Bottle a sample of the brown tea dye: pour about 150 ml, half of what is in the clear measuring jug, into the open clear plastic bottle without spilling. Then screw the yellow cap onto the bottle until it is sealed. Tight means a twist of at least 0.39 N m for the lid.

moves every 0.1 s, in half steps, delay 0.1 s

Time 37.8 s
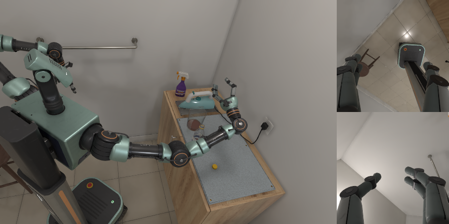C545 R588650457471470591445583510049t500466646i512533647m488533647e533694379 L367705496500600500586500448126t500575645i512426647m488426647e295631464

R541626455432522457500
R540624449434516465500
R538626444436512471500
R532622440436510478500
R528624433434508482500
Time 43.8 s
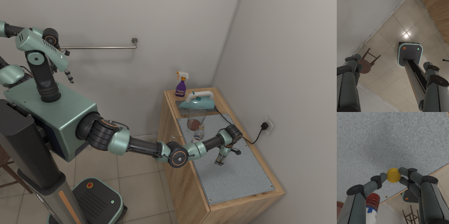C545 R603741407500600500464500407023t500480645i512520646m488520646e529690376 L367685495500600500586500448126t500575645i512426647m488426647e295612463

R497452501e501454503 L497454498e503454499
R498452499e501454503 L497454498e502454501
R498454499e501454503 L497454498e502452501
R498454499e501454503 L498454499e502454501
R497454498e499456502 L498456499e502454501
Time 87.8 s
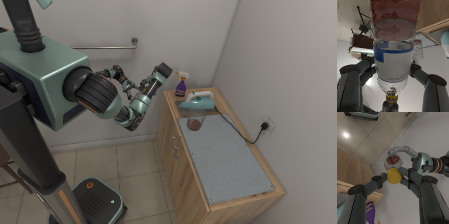C545 R489698493461586532423451540021t500482645i512519646m488520646e474675410 L479721501573544448560496580049t500533645i512467646m488468646e391667472

R497496498490522508500
R499496497490524508500
R499498497490522508500
R499498497491518507500
R498496499493512503500
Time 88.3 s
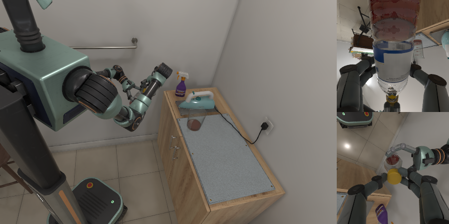C545 R489698493461586532436449558020t500482644i512518646m488521646e474675410 L479721501573544447560497580048t500533645i512467646m488468646e391666473

R498496499496510502500
R498498499496510502500
R499498497496508502500
R499498497496508502500t500528486i500480492m500475490
R499498497496510502500
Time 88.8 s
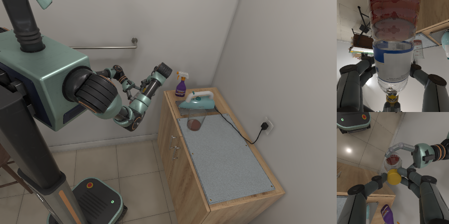C545 R489697493461586532441450564020t500482644i512517645m488521646e473675410 L479721501573544447560497580048t500533645i512467646m488468646e391666473

R499498497496510502500
R498498499495510504500
R498496499495508504500
R501496498496508502500
R501498498496510502500
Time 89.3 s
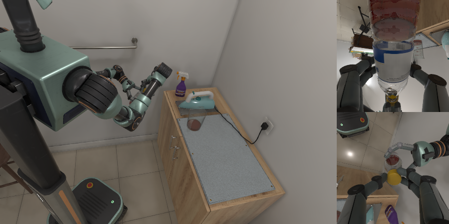C545 R489697493461586532447451569020t500482645i512516645m488521646e473675410 L479721501573544447560497580048t500533645i512467646m488468646e391666473

R499498497496510502500
R498498499496510502500i500483493
R498498499495510504500
R499498497501498498500 L498496496500500500500
R499498497
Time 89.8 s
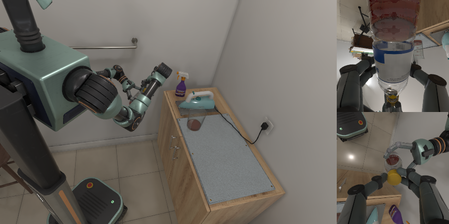C545 R489697493461586532452451573020t500482645i512516645m488522646e473675410 L479721501572544447560498580048t500533645i512468646m488468646e391666473

hold
R498498499499502502500
hold
R499498497m500474489 Lt500479494i500515497m500514497
Lt500495499i500504500m500504500
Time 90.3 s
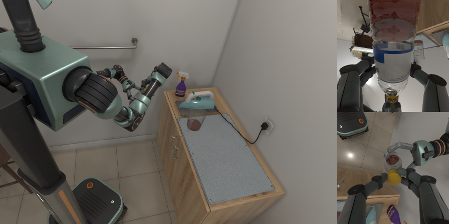C545 R489697493461586532449451570020t500482644i512516645m488521646e473675410 L479721500572544446561499580048t500533645i512468646m488468646e391665474

Lt500501500i500499500m500499500
Lt500502500i500498500m500498500
Lt500502500i500497500m500497500
Lt500504500i500495500m500495500
Lt500514500i500486500m500485500
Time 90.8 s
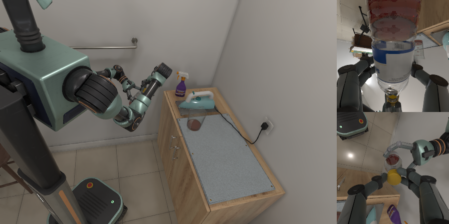C545 R489697493461586533450451571020t500482644i512516646m488521646e473675410 L479721500572544446560498580056t500538645i512464646m488464646e391666473

Lt500521500i500479500m500481500
Lt500516500i500485500m500486500
Lt500507500i500493500
Lt500499500
Lt500498500i500501500
